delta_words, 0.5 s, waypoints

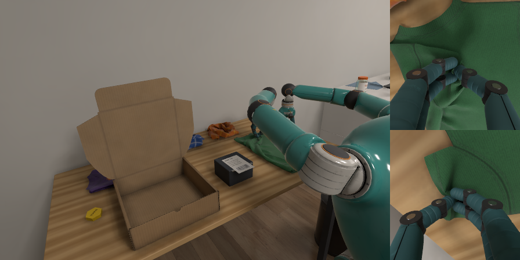R 467 544 1161, -1 100 0, -100 -1 5, 0, tips 0 -8 145, 12 2 146, -12 4 146. L 298 522 1100, -15 97 18, 99 14 6, 0, tips 0 7 146, 12 -5 148, -12 -3 146. Base. Camera 1362, -3 39 92, 100 9 0

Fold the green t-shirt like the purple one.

R down 1t500527483i500479488m500479488 L right 14 down 4 near 8 tipnear 1 ccw 2 tipright 1t500470481i500525486m500521488 B500500500
